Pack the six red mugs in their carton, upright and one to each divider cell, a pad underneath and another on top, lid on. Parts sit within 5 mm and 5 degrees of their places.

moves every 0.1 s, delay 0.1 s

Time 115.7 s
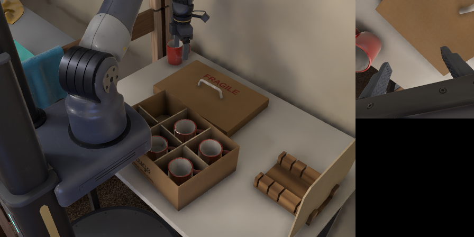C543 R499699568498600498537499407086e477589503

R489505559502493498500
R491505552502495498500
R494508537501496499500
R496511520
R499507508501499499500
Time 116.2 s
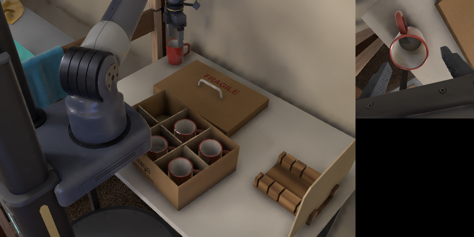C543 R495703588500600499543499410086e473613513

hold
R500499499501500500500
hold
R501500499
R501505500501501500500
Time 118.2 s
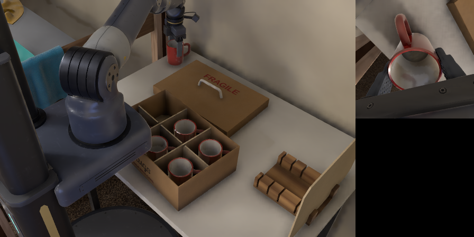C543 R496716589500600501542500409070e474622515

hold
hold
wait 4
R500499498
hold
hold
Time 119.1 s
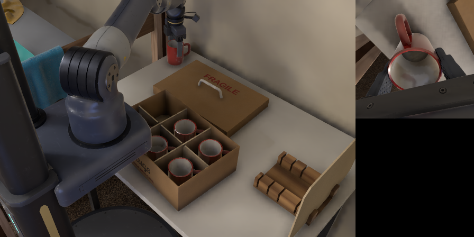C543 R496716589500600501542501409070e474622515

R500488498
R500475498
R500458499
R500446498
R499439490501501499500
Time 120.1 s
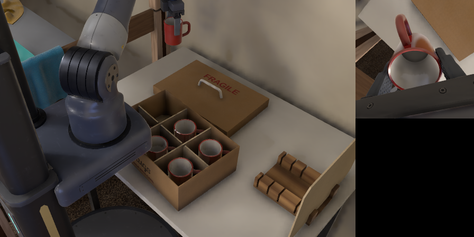C543 R493681567500600501532501405070e471578498

R493499434499509500500
R493499434499509500500
R493499434499509500500
R492499433499509500500
R493499434500509500500
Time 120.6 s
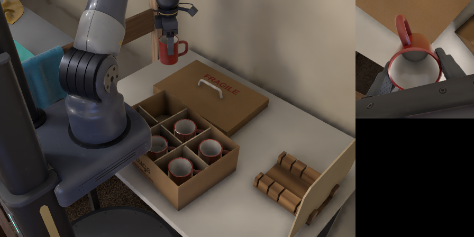C543 R490682532501600500515500401070e469560481

R493499434500510500500
R493499434499510500500
R493499434499509500500
R493499439499508500500
R494499445499508500500
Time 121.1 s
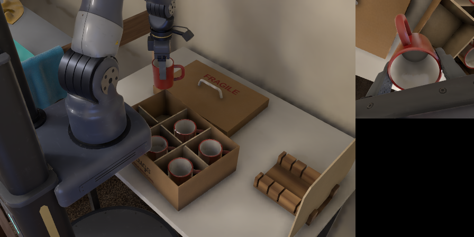C543 R486682497501600500498500400070e467549463

R496502458499506500500
R498505474500503500500
R499504487500502500500
hold
hold
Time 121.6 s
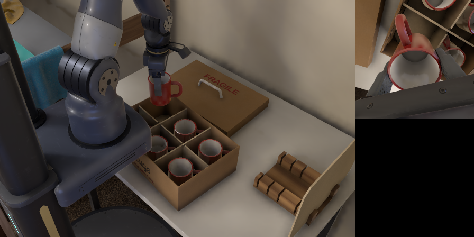C543 R485684484501600500491500400070e468547458

hold
hold
hold
R501500500
hold
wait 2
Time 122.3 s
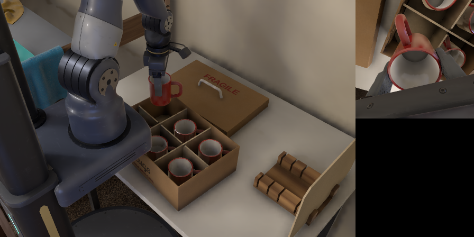C543 R485684484501600500491500400070e468547459

R500509500
R501521500
R501534500500499500500
R501541499
R501541499
R501537499
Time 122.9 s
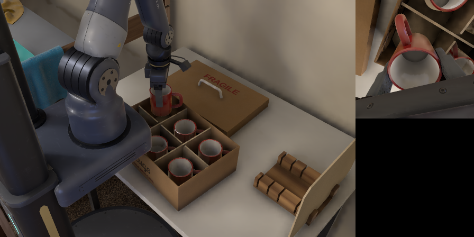C543 R486700485501600500492500400070e480560476

R502530499
R502524498
R501517498
R501510499500500500513
R500504500
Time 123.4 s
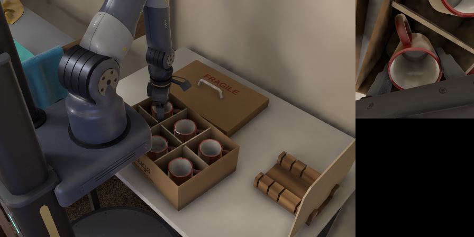C543 R486715485501600500492500400071e487572486

hold
hold
hold
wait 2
R500490499
R500479499
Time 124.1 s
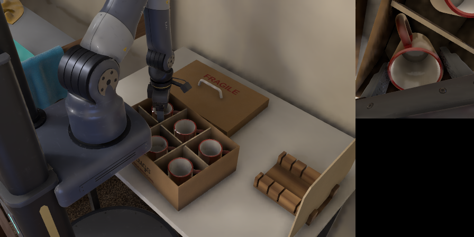C543 R486715485501600500492500400083e486571485

R500465499
R500454498
R496447493
R492445487
R488444483
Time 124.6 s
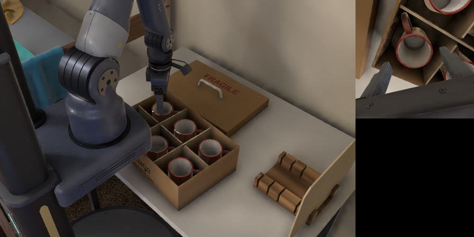C543 R485692483501600500492500400083e471550462

R487446481
R488450482
R490455484
R492466487
R495478492
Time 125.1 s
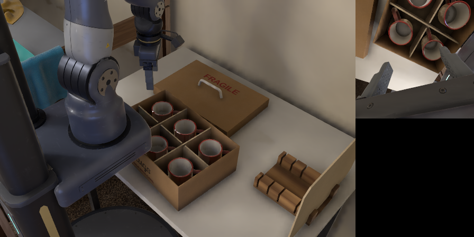C543 R479665474501600501492501400083e449539430

R498489496
hold
hold
hold
B499500500
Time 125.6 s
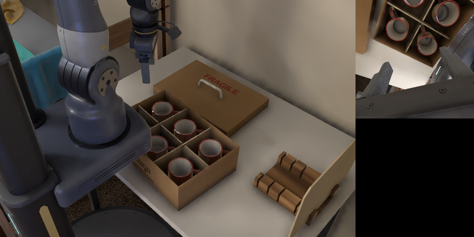C543 R478661472501600500492500400083e447539426

B492500500
R500500500 B480500500
B465500500
B453500500
B445500500
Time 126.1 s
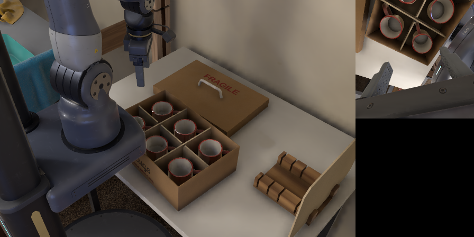C543 R471662465501600500492500400083e437539417

B441500500
B440500500
B442500500
B449500501
B460500501
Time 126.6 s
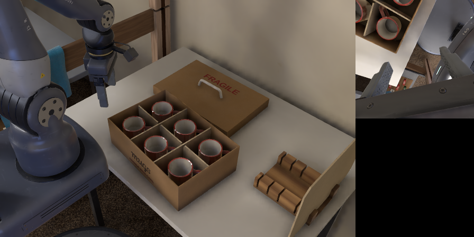C543 R448661442501600500492500400083e415539395

B472500500
B487500500
hold
hold
hold
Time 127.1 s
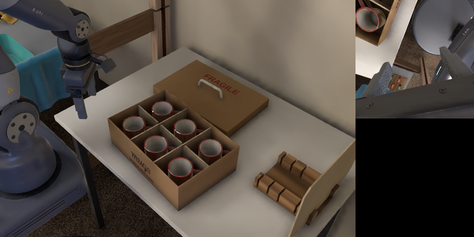C543 R441661436501600500492500400083e410539390

hold
hold
hold
hold
R500503500e500503500
R500509500e500509500
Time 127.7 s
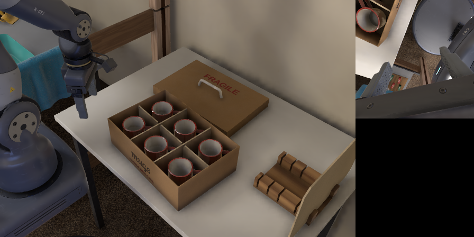C543 R441662436501600500492500400083e410540390

R500516499e500516500
R501522499e502520502
R501526500e503521505
R500524500e503521504
R500521500e500520501
